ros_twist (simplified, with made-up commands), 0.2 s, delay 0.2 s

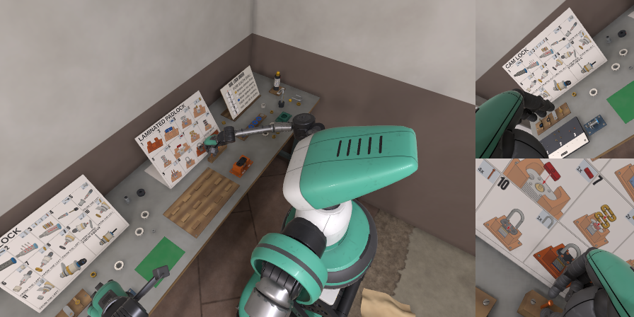R 655 -212 48, 3 -1 -100, 100 0 3, 5, tips 15 32 124, 15 61 125, 6 43 74, -10 40 66, -21 39 60. L 328 498 381, 0 0 -100, -100 0 0, 96, tips 15 12 123, 21 -106 124, 4 -106 125, -13 -107 122, -28 -104 102. Base. Camera 12 469 1127, 37 -52 -77, -82 -57 0

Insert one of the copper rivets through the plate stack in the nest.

right_twist: {linear: {x: 0.000, y: 0.000, z: 0.000}, angular: {x: 0.00, y: 0.00, z: 0.00}}
right_gripper: {position: 0.000}
right_thumb: {thumb_x: 0.000, thumb_y: 0.033, thumb_z: 0.003}
right_index: {index_x: 0.005, index_y: -0.024, index_z: 0.001}
right_middle: {middle_x: 0.000, middle_y: 0.000, middle_z: 0.000}
right_ring: {ring_x: 0.000, ring_y: 0.000, ring_z: 0.000}
right_little: {little_x: 0.000, little_y: 0.000, little_z: 0.000}
left_twist: {linear: {x: 0.000, y: 0.000, z: 0.000}, angular: {x: 0.00, y: 0.00, z: 0.00}}
left_gripper: {position: 0.096}
left_thumb: {thumb_x: 0.000, thumb_y: 0.000, thumb_z: 0.000}
left_index: {index_x: 0.000, index_y: 0.000, index_z: 0.000}
left_middle: {middle_x: 0.000, middle_y: 0.000, middle_z: 0.000}
left_ring: {ring_x: 0.000, ring_y: 0.000, ring_z: 0.000}
left_little: {little_x: 0.000, little_y: 0.000, little_z: 0.000}
cmd_vel: {linear: {x: 0.000, y: 0.000}, angular: {z: 0.00}}
